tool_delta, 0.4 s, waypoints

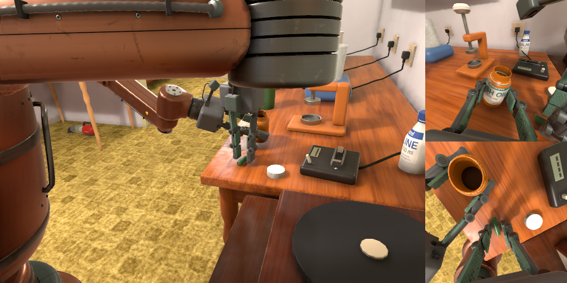R 56 341 628, 0 100 -1, 80 0 -60, 28. L 115 320 727, 93 37 -1, -12 28 -95, 46. Camera 372, -3 44 90, 100 7 0

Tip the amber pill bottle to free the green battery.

R500500507500500500479 L487504506501500465490
